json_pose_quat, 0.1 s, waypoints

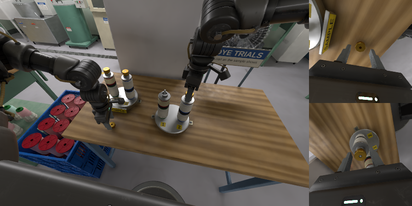R 499 -65 214, 0 0 -100, -97 25 0, 52. L 399 296 44, 0 0 -100, -96 -26 0, 56. Base. Head 11 49. Camera 127 15 558, 65 12 -75, 19 -98 0
{"right": {"position": [0.499, -0.065, 0.214], "rotation": [0.002, -0.611, 0.792, 0.000], "gripper": 0.052}, "left": {"position": [0.399, 0.296, 0.044], "rotation": [0.001, 0.794, -0.607, 0.002], "gripper": 0.056}, "base": [0.000, 0.000, 0.000], "head": [0.188, 0.851]}

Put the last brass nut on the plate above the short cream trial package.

{"right": {"rotation": [0.001, -0.614, 0.789, 0.000]}, "left": {"position": [0.399, 0.296, 0.045], "rotation": [0.001, 0.793, -0.609, 0.004]}, "base": [0.000, 0.000, 0.001]}
